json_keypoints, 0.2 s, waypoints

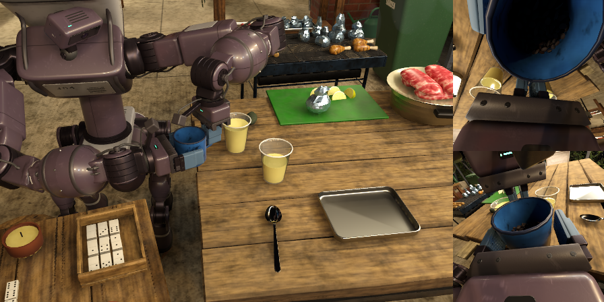R 671 343 126, -34 94 1, 94 34 0, 85. L 635 397 130, -1 0 -100, -87 -48 1, 8. Camera 1495 348 684, -82 8 -57, 11 99 -1
{"right": {"points": [711.3, 230.0, 125.3, 621.2, 325.0, 125.9, 719.8, 360.7, 126.2]}, "left": {"points": [637.1, 396.7, 249.6, 623.3, 390.5, 129.8, 647.5, 403.8, 129.5]}}

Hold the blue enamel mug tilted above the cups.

{"right": {"points": [712.0, 229.8, 125.2, 641.0, 331.8, 126.0, 702.0, 353.7, 126.1]}, "left": {"points": [636.6, 396.8, 250.1, 626.2, 392.0, 130.3, 643.7, 401.7, 130.0]}}
